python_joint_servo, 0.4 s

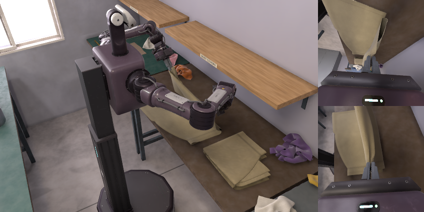R joints 92 73 -104 111 -55 22 46, 445 -207 159, 4 57 -82, 100 -7 0, 3. L joints 37 75 -27 118 -76 20 51, 427 215 238, 11 -61 -78, 98 18 0, 3. Torso joints 734. Base. Camera -330 -1257 1176, 33 73 -59, 89 -45 -7
right.servo_j([1.613, 1.269, -1.807, 1.934, -0.955, 0.382, 0.803])
right.gripper.move(0.003)
left.servo_j([0.647, 1.306, -0.473, 2.055, -1.326, 0.351, 0.882])
left.gripper.move(0.003)
torso.move(0.734)
base.move(0.000, 0.000, 0.000)

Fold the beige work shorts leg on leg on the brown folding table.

right.servo_j([1.688, 1.233, -1.862, 1.949, -1.041, 0.404, 0.702])
right.gripper.move(0.000)
left.servo_j([1.054, 1.294, -0.868, 2.033, -1.455, 0.448, 0.668])
left.gripper.move(0.000)
